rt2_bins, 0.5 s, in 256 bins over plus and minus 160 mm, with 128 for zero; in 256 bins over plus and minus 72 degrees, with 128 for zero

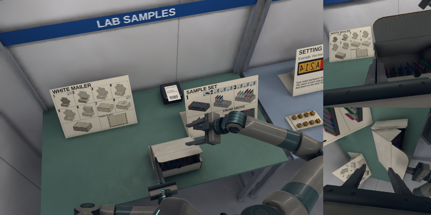R 551 -212 268, 36 56 -75, -93 28 -24, 75. L 514 -43 119, 99 0 -11, 1 -100 1, 2. Base. Camera 13 33 1292, 57 -13 -81, -24 -97 -2

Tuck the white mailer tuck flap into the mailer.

0 107 155 100 119 137 144 105 128 128 128 128 128 128 250 128 128 128
